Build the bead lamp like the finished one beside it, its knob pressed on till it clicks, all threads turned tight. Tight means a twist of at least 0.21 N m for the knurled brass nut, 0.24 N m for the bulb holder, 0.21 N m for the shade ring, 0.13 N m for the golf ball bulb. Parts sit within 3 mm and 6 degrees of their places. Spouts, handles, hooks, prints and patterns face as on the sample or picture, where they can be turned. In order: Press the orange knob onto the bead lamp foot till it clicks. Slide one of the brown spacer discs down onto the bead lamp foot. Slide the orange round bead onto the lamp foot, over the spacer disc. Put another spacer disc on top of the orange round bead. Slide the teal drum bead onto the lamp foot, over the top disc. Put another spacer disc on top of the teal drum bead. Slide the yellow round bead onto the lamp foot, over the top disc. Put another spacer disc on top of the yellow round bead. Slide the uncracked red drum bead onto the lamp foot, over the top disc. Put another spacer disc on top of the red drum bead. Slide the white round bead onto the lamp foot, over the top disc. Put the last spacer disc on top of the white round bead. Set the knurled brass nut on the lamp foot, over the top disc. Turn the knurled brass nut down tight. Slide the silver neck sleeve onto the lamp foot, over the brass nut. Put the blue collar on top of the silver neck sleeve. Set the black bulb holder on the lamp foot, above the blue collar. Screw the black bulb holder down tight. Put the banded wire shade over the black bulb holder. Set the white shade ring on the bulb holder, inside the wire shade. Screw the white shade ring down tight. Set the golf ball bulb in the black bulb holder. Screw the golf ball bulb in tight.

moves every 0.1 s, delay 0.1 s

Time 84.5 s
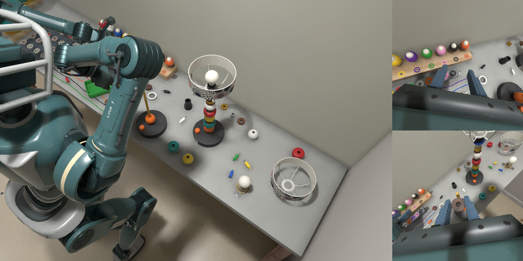C558 R442685414566571526536501407031e466613367 L430718483565571528539501408047e322655469

R517501506
R521502507
R519503506
R512505504
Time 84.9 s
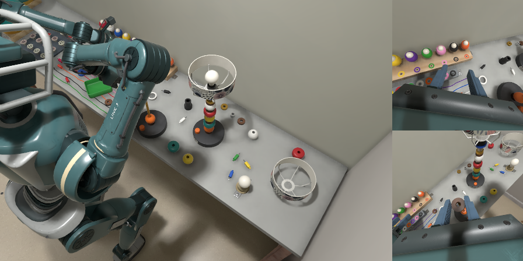C558 R448686416566571526536500407031e470614365 L430718483565571528539501408047e322655469

R504507502
R500508501
R500508500
hold
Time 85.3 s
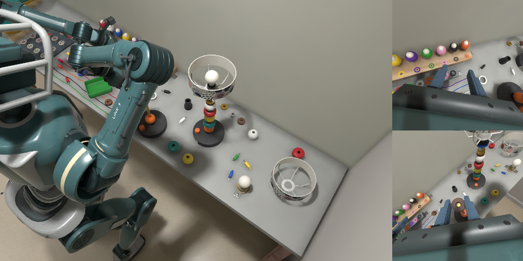C558 R450688417566571526536501407031e471616366 L429718483565571528539501408047e322655469

hold
hold
R500511500
R500525500
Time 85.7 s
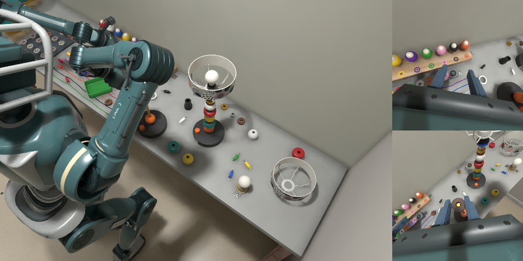C558 R450689417566571526536501407031e472616366 L429718483565571528539501408047e322655469

R500539500
R500547501
R500553500e492523530
R500554500500500500500e490526530
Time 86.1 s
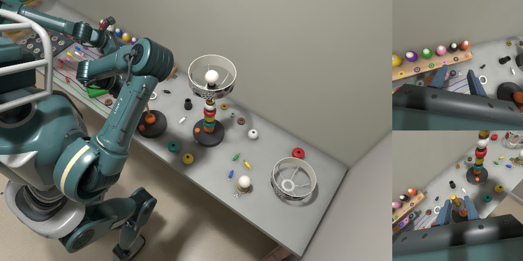C558 R450706417565571525536500407031e471622374 L429718483565571528539501408047e322655469

R500554500e490530530
R500552500
R500544500
R500534500e500529515
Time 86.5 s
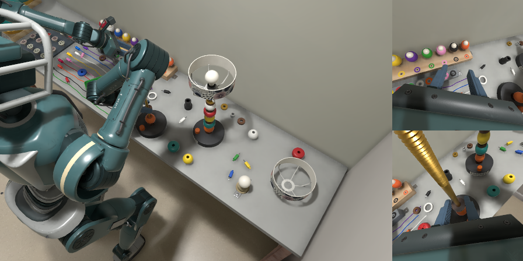C558 R450729416565572525536500407031e467634387 L429718483565571528539501408047e322655469

R500524500e506525509
R500516499500500500516e506521506
R500508500
R500503500
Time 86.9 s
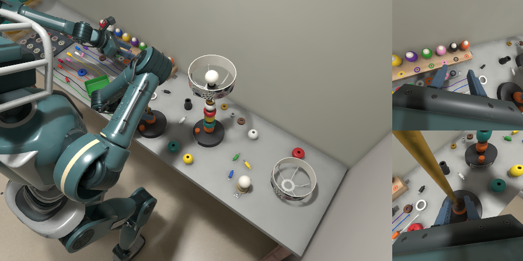C558 R449738416565572525536501407036e468645392 L430718483565571528539501408047e322655469

hold
hold
hold
R490495497
R478490493
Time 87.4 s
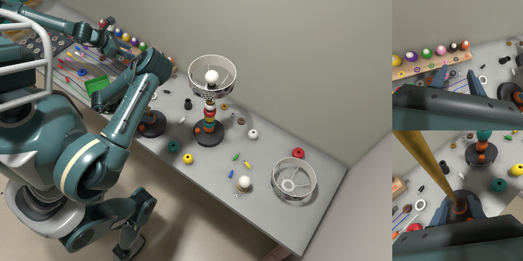C558 R449738416565572525536501407047e468646392 L429718483565571528539501408047e322655469

R466484490500501500500
R462479492500503501500
R474472507499507503500
R491465523498511505500
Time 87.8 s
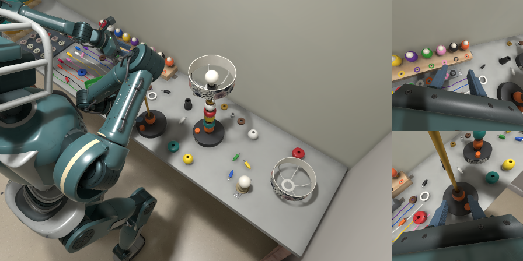C558 R437732413565572524534501406047e461645395 L429718483565571528539501408047e322655469

R504459524498510505500
R509456514
R509457495501496499500e511470477
R507461480502490495500e502459472
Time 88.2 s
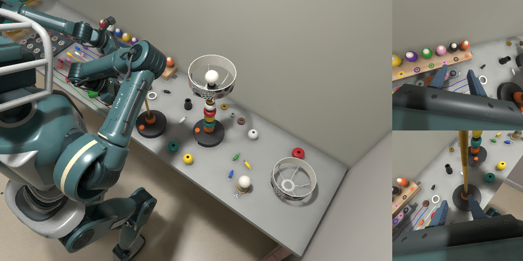C558 R437716421563576515523500403047e465638390 L430718483565571528539501408047e322655469

R506470478502490495500e499464474
R506479485501493496500
R505490493
R503497498500499499500
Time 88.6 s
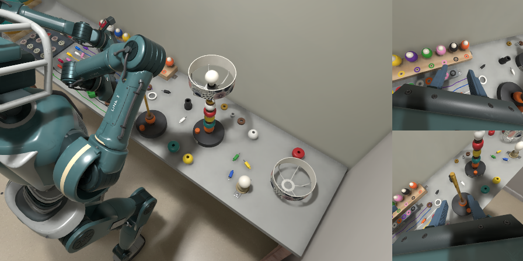C558 R440703414565572525535501406047e466624380 L429718483565571528539501408047e322655469

R500500500
hold
hold
hold
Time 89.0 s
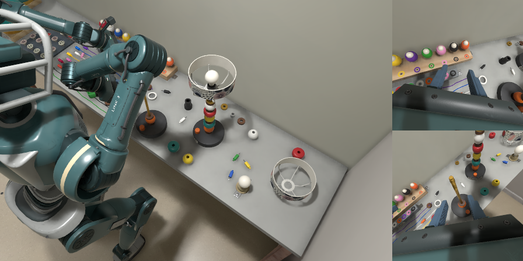C558 R440702413566571526536501407047e466624379 L429718483565571528539501408047e322655469

R500502500 L500502500
R500508500e500508500 L500508500e499511500
R500517500e500516500 L500517500e499519500
R500524500e499522501 L500525500e500524500
R500525500e499523502 L500525500e501524501
